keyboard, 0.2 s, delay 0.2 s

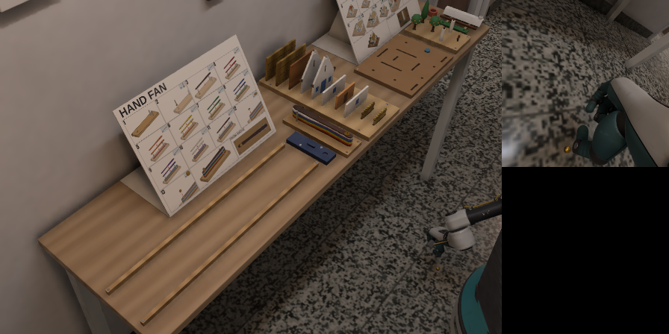R 694 1751 1270, 0 100 0, -21 0 98, 11, tips 17 28 107, 17 66 108, 7 43 74, -10 41 66, -21 39 59. Base. Camera 1866, 0 72 70, 100 0 0

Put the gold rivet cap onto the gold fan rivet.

> d4 f13 k1 q3
